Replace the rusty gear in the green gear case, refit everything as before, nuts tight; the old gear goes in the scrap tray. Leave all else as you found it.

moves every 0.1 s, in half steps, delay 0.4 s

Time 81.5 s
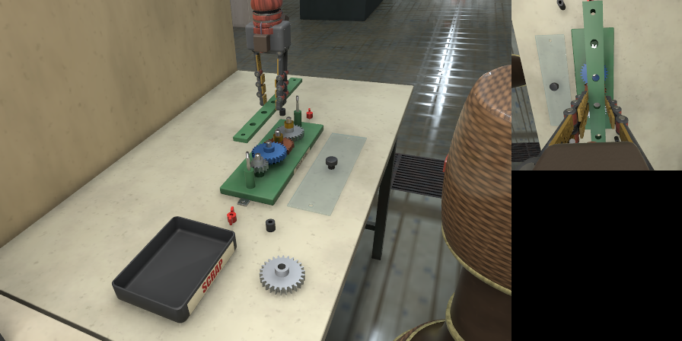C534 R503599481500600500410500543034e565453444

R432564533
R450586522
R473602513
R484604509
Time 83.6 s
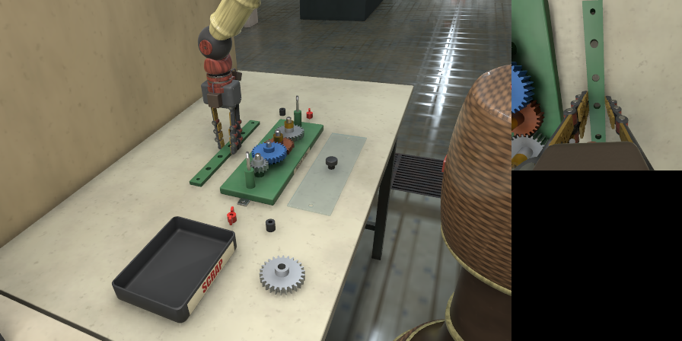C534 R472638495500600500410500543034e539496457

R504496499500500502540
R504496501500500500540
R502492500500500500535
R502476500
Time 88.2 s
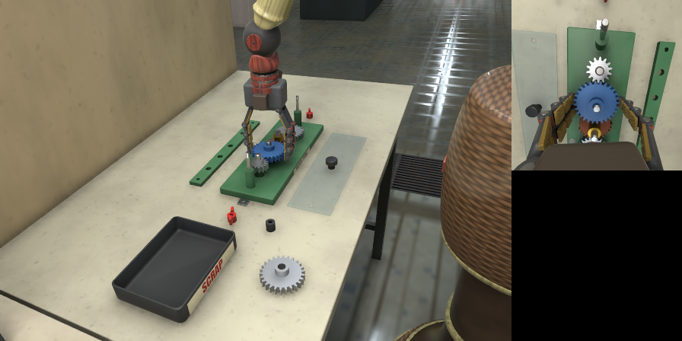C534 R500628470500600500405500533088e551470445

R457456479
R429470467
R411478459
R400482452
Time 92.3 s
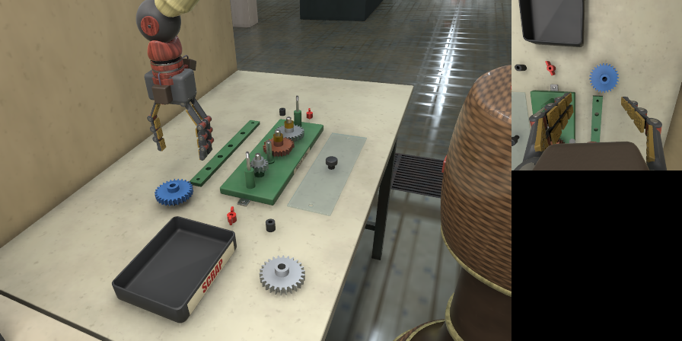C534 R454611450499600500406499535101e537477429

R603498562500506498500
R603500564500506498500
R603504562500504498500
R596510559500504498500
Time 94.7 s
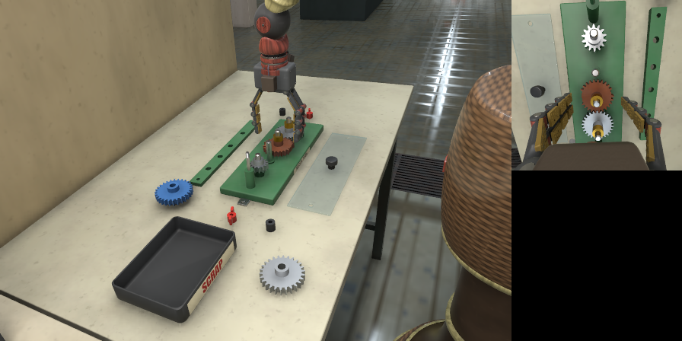C534 R507625483500600500410500543098e557468451

R502496500500500500460
R502496500500500502460
R502496500500500502460
R504496501500500500464
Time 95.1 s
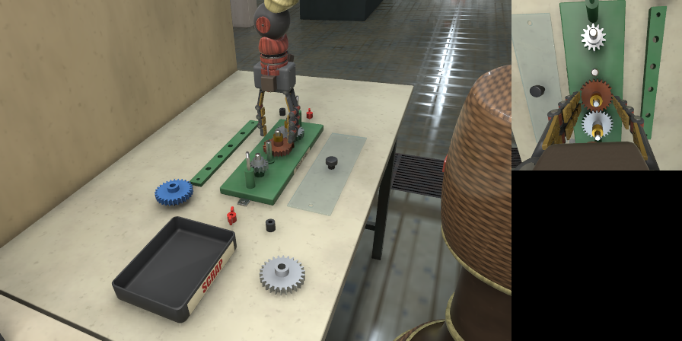C534 R507624483500600500410500543065e557468451

hold
hold
hold
hold
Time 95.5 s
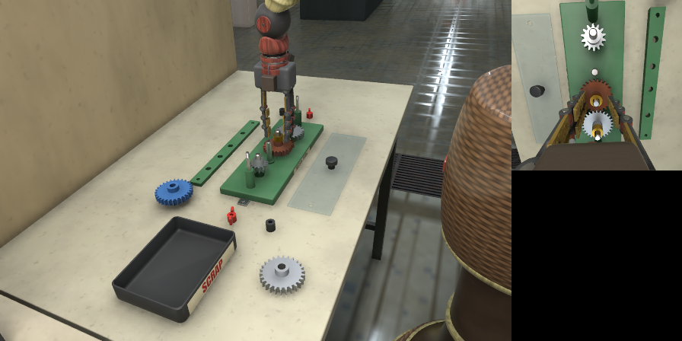C534 R507624483500600500410500543040e557468452

hold
hold
hold
hold
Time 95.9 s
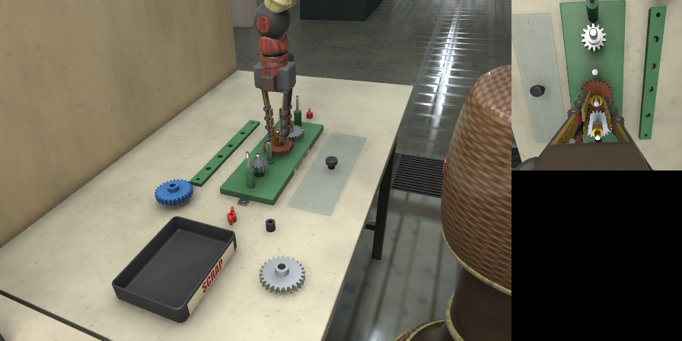C534 R507624483500600500410500543024e557468452

R502494500
R502476500
R502456500
R502440500
R499438504
R480446518
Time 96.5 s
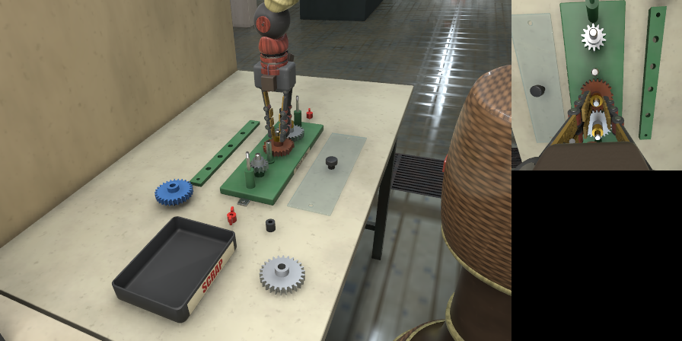C534 R507624483500600500410500543024e557468452

R460460537
R433474556
R418484569
R411490573
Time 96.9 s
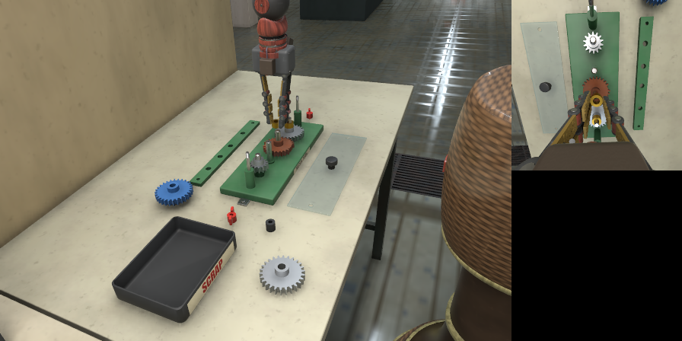C534 R506613483500600500410500543024e561461449

R413494574
R413498572
R416506570
R418522569
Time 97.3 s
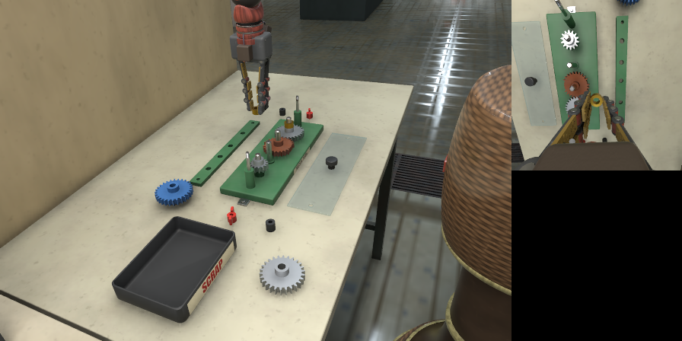C534 R492609495501600499410501543024e557465453

R423542566
R436568554
R453586541
R475592523
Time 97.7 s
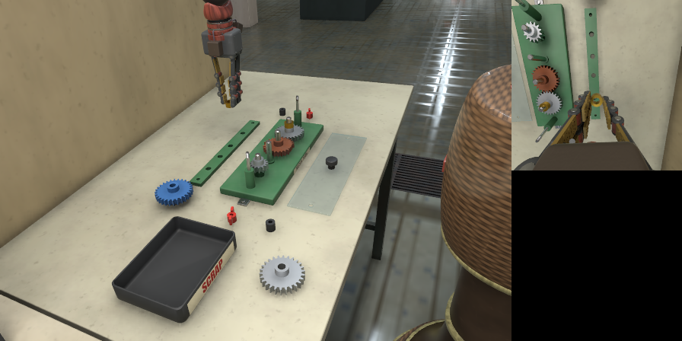C534 R473610510501600499410501543024e548480460

R490582510
R502560500
R504538499
R504518499
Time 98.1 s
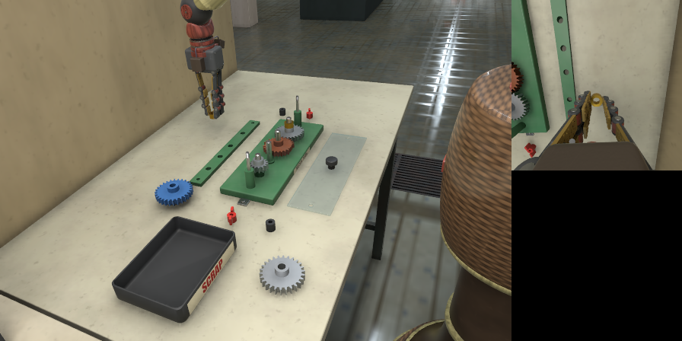C534 R461625520501600499410502543024e539505467

R504512499
hold
hold
hold
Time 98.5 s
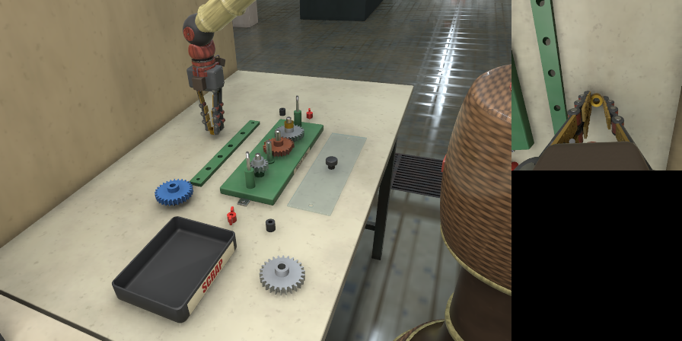C534 R460636521500600500410500543024e538517468

R504500499500500500540
R504500499500500500540
R504500499500500500540
R504500499500500500540
R504500499500500500540
R504494499500500502540
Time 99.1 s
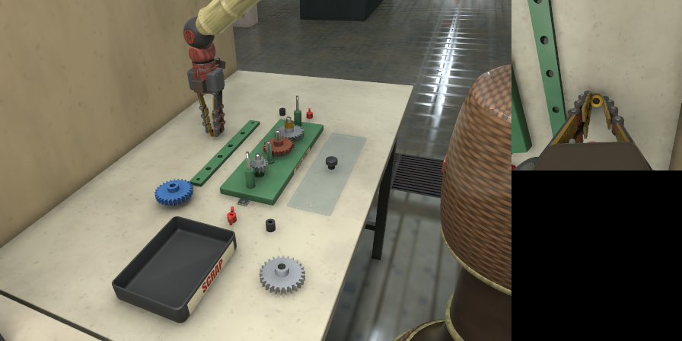C534 R460638521500600500410500543024e538519468

R504494499500500502540
R504494499500500500540
R504496499500500500540
R504494499500500500540
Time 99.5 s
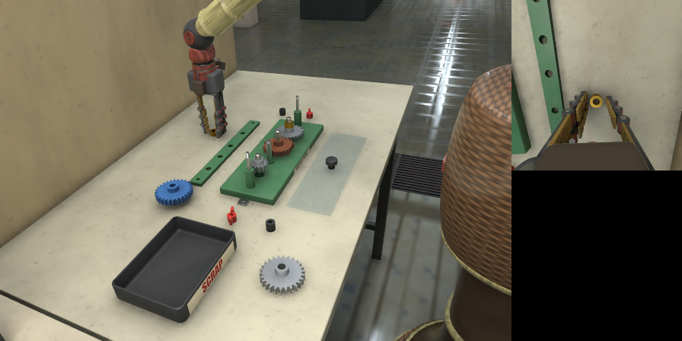C534 R460638521500600500410500543042e537520468

R504478499500500500536
R504454499
R507422497
R514404493
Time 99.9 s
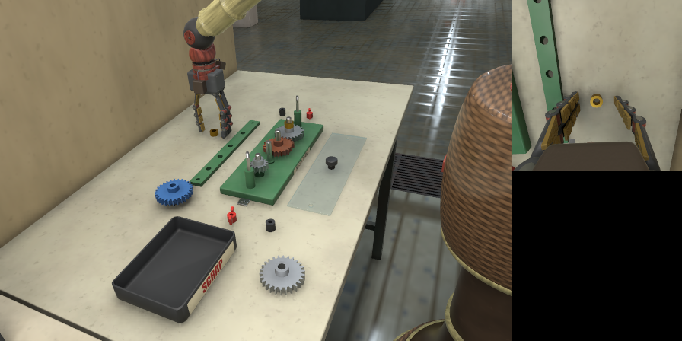C534 R460638521500600500410500543078e538520468

R531398480
R549410463
R568432447
R581452437
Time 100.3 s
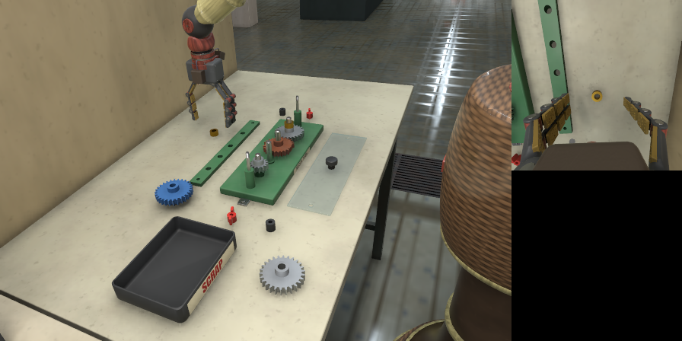C534 R460631521500600500410500543109e538512468

R588472431
R588484431
R588494431
R588498431
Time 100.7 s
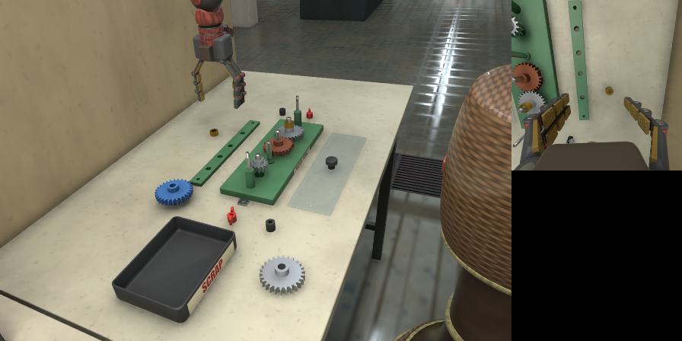C534 R470612512499600500410499543109e544489463

R590504429
R588508431
R576516440
R558524455
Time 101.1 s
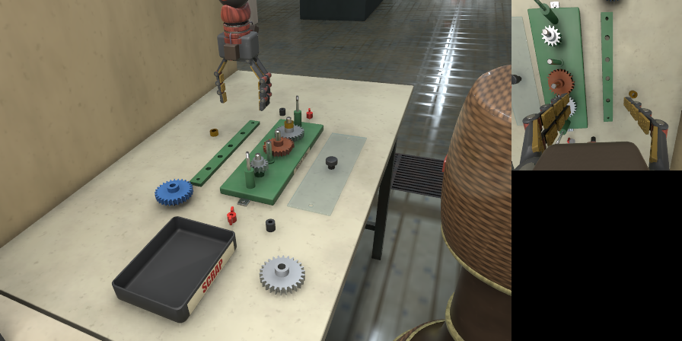C534 R488610498499600500410499543109e553471456

R534542476
R514558493
R502570500
R502568500
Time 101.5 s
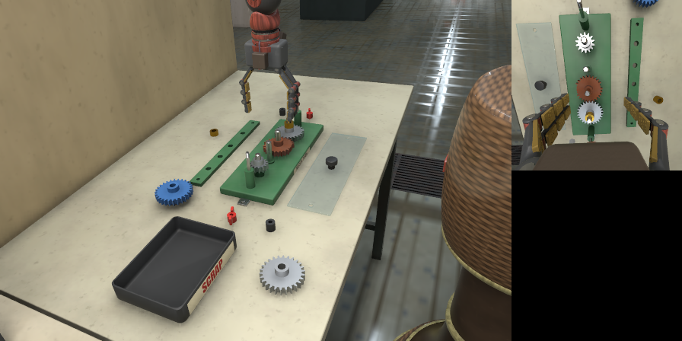C534 R504612485500600500410499543109e560462450

R504550499
R504530499
R504514501
R504508501
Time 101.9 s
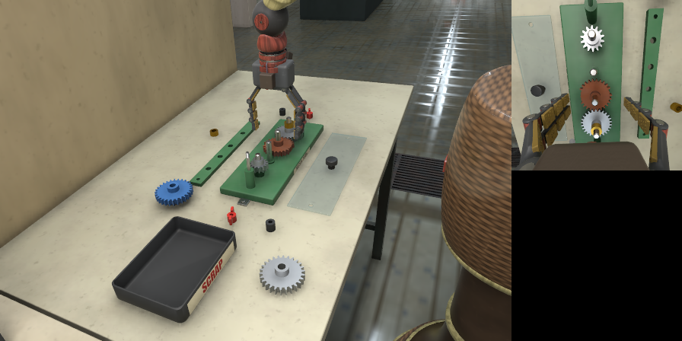C534 R506625483501600500410501543109e557468451

hold
hold
hold
hold
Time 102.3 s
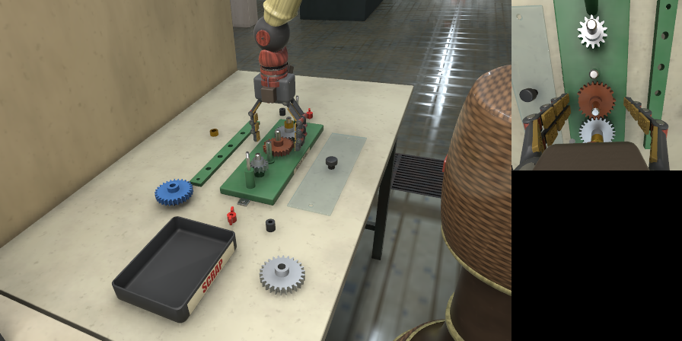C534 R506632483500600500410500543109e554473453

R502498500500500502461
R504498503
R504496503500500500500
R504496501
hold
